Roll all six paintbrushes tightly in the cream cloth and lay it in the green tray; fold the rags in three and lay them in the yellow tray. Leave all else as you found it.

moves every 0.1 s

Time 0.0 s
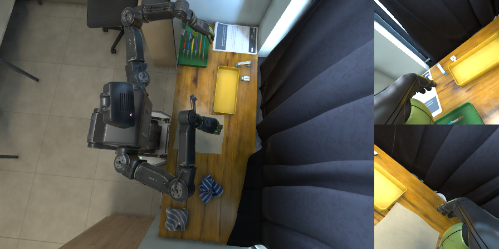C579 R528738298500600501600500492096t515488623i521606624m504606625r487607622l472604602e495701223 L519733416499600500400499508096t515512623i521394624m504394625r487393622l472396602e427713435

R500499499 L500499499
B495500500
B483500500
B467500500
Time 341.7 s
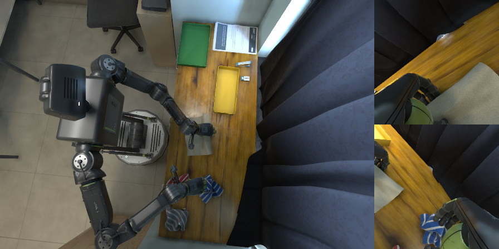C579 R511754225500600500598500517046t515516624i521577625m504577625r487578622l472579609e424701178 L529788292508600500400508498040t515480624i521425625m505424625r488428622l472427610e457759352

hold
hold
Lr500502500
hold
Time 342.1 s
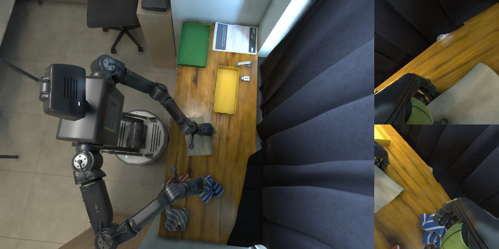C579 R511754225500600500598500517046t515516624i521577625m504577625r487578622l472579609e424701178 L529788292508600500400508498040t515480624i521425625m505424625r488428622l472427610e457759352

hold
Li499504500
hold
Ll500501500
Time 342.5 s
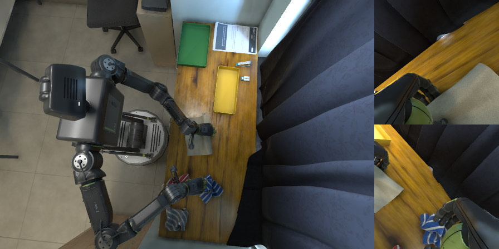C579 R511754225500600500598500517046t515516624i521577625m504577625r487578622l472579609e424701178 L529788292508600500400508498040t515480624i521425625m505424625r487429622l472427610e457759352

Li500505499
hold
hold
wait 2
L500499501500500502500
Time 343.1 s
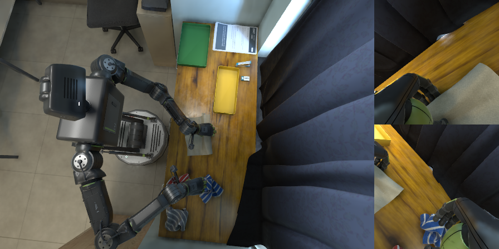C579 R511754225500600500598500517046t515516624i521577625m504577625r487578622l472579609e424701178 L529788292508600500400508498040t515480624i521426625m505424625r487429622l472428610e457759352

L500499501500500505500
L500499500500500507500e508491496
L500499500500500509500e512487498
L501499500500500510500t501493499m500502500e514484498
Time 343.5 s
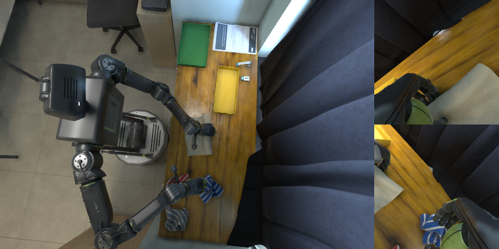C579 R511754225500600500598500517046t515516624i521577625m504577625r487578622l472579609e424701178 L530788291499600500400499499037t515478624i521426625m505425625r487429622l472428610e460755351

L501499500499500510500
L500499500499500510500i500504500r500502500l500501500e512485496
L500499500500500510500t500496500i500504500m500502500e514482497
L500499500500501510500r500502500l501502500e514481497
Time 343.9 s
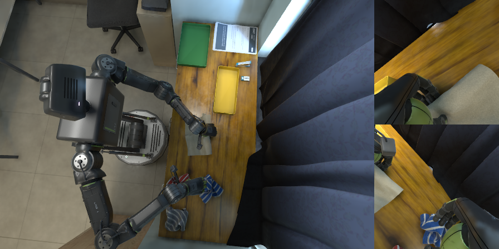C579 R511754225500600500598500517046t515516624i521577625m504577625r487578622l472579609e424701178 L530787291482598500402482499029t515473624i521429625m505427625r488431622l472429610e466749350

L500499500500501511500t500496500i500504500m500502500r500502500l501502500e512481496
L501498500500501510500m500502500r500502500l500503500e512480494
L501498500500500510500t500496499i500503500m500502500r500503500e511479493
L500498499499500510500t500496499i500504500m500502500l500503500e510480492
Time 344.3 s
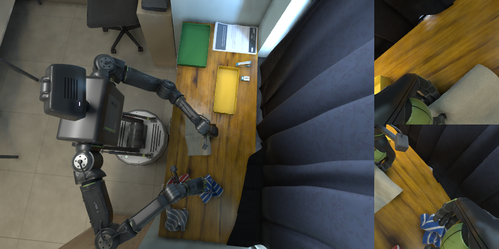C579 R511754225500600500598500517046t515516624i521577625m504577625r487578622l472579609e424701178 L530787290467595500405467499026t515471624i521431625m505429625r488434622l472432610e471740348

L500498500499501510500m499502500e509480490
L501498500500501510500t500496499r500502499e507478488
L501498499500501509500t500495499i500504499m500502499r500503499l500501500
L501497499500501509500e505477481
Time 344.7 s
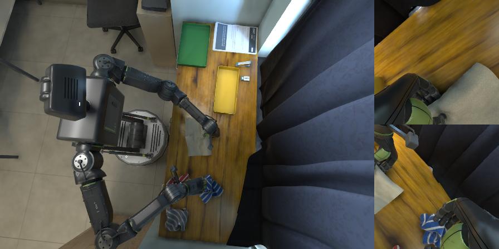C579 R511754225500600500598500517046t515516624i521577625m504577625r487578622l472579609e424701178 L530787290454589501411454501024t515471624i521433625m504432625r487435622l472434610e474732344

L501497499500501509500t500494499i500504499
L501497500500500509500m500501500
L500498499500500507500t500494498i500504499l500501500
L498498501500500505500t500495499i500503500m500502500r500501500e492472466
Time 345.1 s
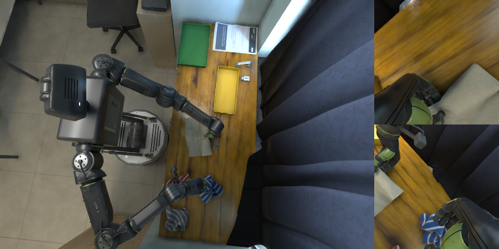C579 R511754225500600500598500517046t515516624i521577625m504577625r487578622l472579609e424701177 L530786289443582501418443502015t515465622i521437624m504433624r488437621l472435610e474721331

L496498503t500495499i500503500m500502500l500502500e495485480
Lt501495499i500503499m500502500
Lt501495499i500504499m500503500r500502500l500502500
hold
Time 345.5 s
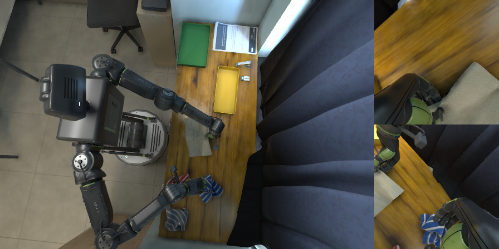C579 R511754225500600500598500517046t515516624i521577625m504577625r487578622l472579609e424701178 L530785289442582501418442502006t516459621i521441624m504436624r488438621l472437610e472717326

Lm500502500r500502500l500502500
Lt500498500i500502500m500502500r500502500l500502500
hold
Li500502500m500502500r500502500l500502500
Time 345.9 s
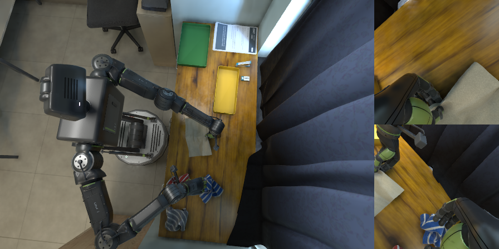C579 R511754225500600500598500517046t515516624i521577625m504577625r487578622l472579609e424701178 L530786289442582501418442501002t516457621i521442624m504438624r488441621l472439610e472717326

Lr500502500
Lt499502501i500501500r500502500l500502500
Lt499504501i500499500r500502500
Lt499504502i500499501
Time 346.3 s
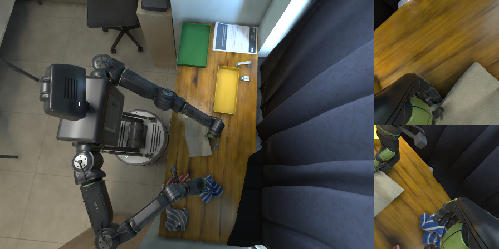C579 R511754225500600500598500517046t515516624i521577625m504577625r487578622l472579609e424701178 L530786289442582501418442501003t516459622i521443624m504439624r488443621l472441610e472717327

Lt500504502i500498501m500499501
Lt500503501
Lm500500501r500501500l501502500
Lm500501500
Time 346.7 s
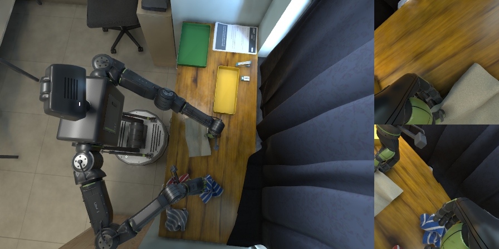C579 R511754225500600500598500517046t515516624i521577625m504577625r487578622l472579609e424701178 L530786289442582501418442501009t515463624i521441625m504438626r488444621l472442610e472717327

Lr500501500
L499498501500500499500t500501500l500499500e502505509
L498498501500500498500t500502501r500497500l500496500e506514523
L496498503500500497500t500507501i500494501m500496500r500491500l500491500e507518531
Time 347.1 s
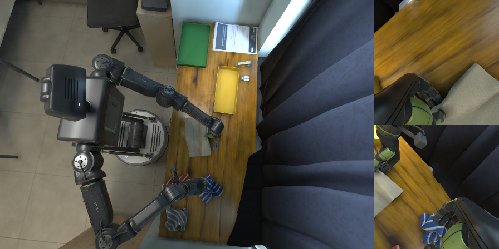C579 R511755225500600500598500517046t515516624i521577625m504577625r487578622l472579609e424701178 L530786289444583502417444501010t515465624i521441625m504439625r488443621l473440610e474720331

L495497503499500495500t500505500i500496500m500498500r500494500l500494500e507516530
L495497502499500495500t500508500i500492500m500494500r500490500l500493500e503511524
L495497501499500495500t500503500i500498500m500498500r500496500l500497500e503507519
L495497500500500495500t500506500i500495500m500495500r500494500l500493500e502504515
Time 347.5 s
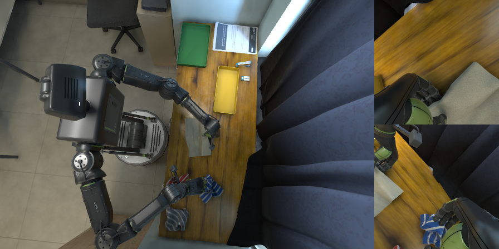C579 R511754225500600500598500517046t515516624i521577625m504577625r487578622l472579609e424701178 L529785290451587501413451502023t515472624i521434625m504434625r487433621l473433610e476725343

L496497501500500496500e502501511
Le501498505
L499499501499500499500
hold
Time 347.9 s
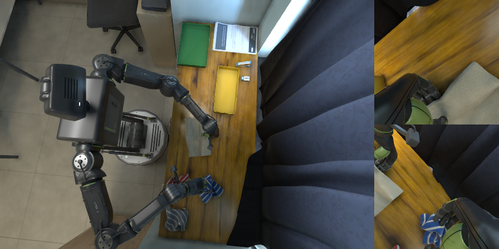C579 R511754225500600500598500517046t515516624i521577625m504577625r487578622l472579609e424701177 L528785290453588501412453502030t515476624i521431625m504431625r487430621l473428610e477725347

hold
L499498501t500501500i500499500m500499500r500498500l500499500
L498494501500500497500
L497490501500500493500t500504500i500496500m500496500r500496500l500497500
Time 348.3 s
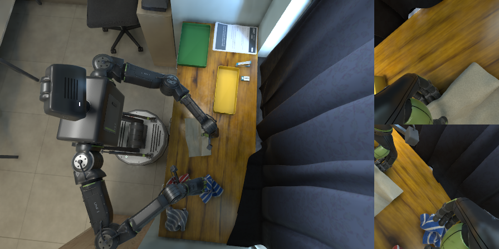C579 R511754225500600500598500517046t515516624i521577625m504577625r487578622l472579609e424701177 L528784290456590501410456502031t515476624i521430625m504430625r487429621l472427610e477726348

L496487501500500489500
L494484502500500486500t500504500i500496500m500496500r500497500l500496500
L491483503500501487500r500498500
L489485504500501490500t500502500i500498500m500498500r500498500l500497500
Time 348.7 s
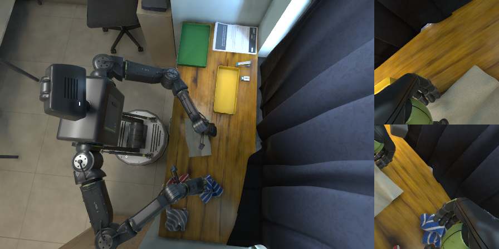C579 R511754225500600500598500517046t515516624i521577625m504577625r487578622l472579609e424701177 L527778290472596501404472502039t515480624i521426625m504426625r487425621l472423610e478726358

L488487505500501493500
L487489506500502496500t500502500i500498500m500499500r500498500
L487489507500502497500i500499500m500499500r500499500
L487489507499502496500t500502500i500499500m500499500r500499500l500499500
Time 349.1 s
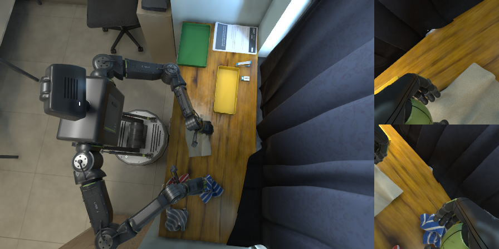C579 R511754225500600500598500517046t515516624i521577625m504577625r487578622l472579609e424701177 L521773292481598501402481505043t515482624i521424625m504424625r487423621l472422610e478727364

L486490507499502496500i500499500m500499500r500499500
L486490507500501497500m500499500l500499500
L489492506500501498500
L492494504500501498500
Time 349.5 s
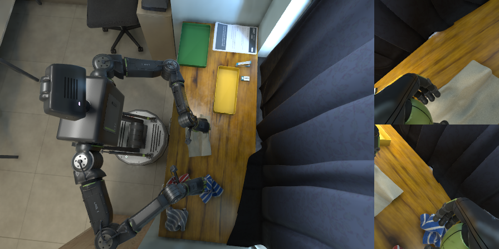C579 R511754225500600500598500517046t515516624i521577625m504577625r487578622l472579609e424701177 L517770295485599501401485507045t515483624i521423625m504423625r487423621l472421610e477727370

L495496502
hold
hold
hold
R499501505500499500500 L498500503500501499500
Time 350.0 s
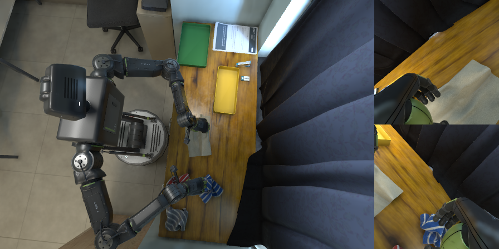C579 R511754225500600500598500517046t515516624i521577625m504577625r487578622l472579609e424701177 L516769295486599501401486507045t515483624i521423625m504423625r487423621l472421610e477727370

R499503510 L497501504
R499506515500498500500 L495503506499502498500
R500508519500497500500 L494503508498503497500
R500510524501496500500 L493504509498504497500
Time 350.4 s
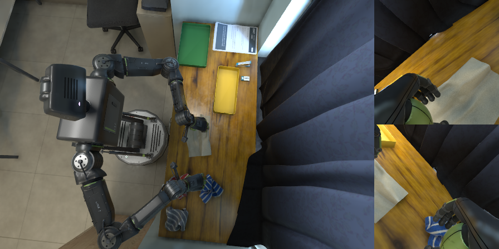C579 R511757231500600500598500520046t515516624i521577625m504577625r487578622l472579609e427702179 L514770297489599500401489510045t515483624i521423625m504423625r487423621l472421610e476728374

R500512527501496499500 L492505511499504497500
R500514529501496499500 L491506511499505496500
R500514529501495500500 L491506511498505496500e494503519
R500513529500495500500 L491506511498504496500e494502519
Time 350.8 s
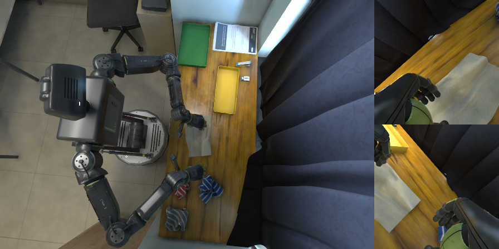C579 R511763241500600502597499526046t515516624i521577625m504577625r487578622l472579609e433705182 L511773301494600499402494516045t515483624i521423625m504423625r487423621l472421610e473730382

R501513529500496500500 L491507511498504496500
R500513529501496499500 L491508510498505496500
R500513529501496499500 L492509509499505496500
R500513529501495500500 L493511506
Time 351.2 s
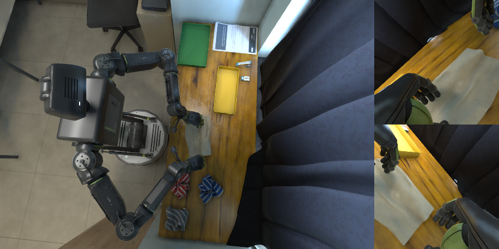C579 R512770255501600503594499533046t515516624i521577625m504577625r487578622l472579609e441708187 L508777305500600497403501524045t515483624i521423625m504423625r487422621l472421610e470732389

R500514528501495500500 L495512504
R500518525501496500500e515507513 L496513503
R500521521501497500500 L497513502
R500522513 L498511501
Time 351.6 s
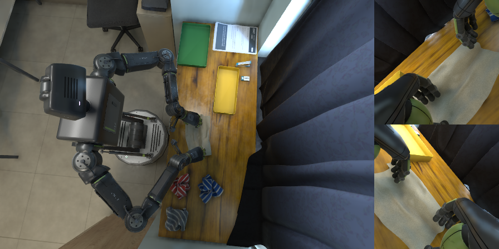C579 R512778265500600504592499539046t515516624i521577625m504577625r487578622l472579609e447712193 L506783306501600497403501524045t515483624i521423625m504423625r487422621l472421610e468735390

R499521506 L498509500
R499515502 L498507500
R499510502500500499500 L499504500
R499505502 L499501501
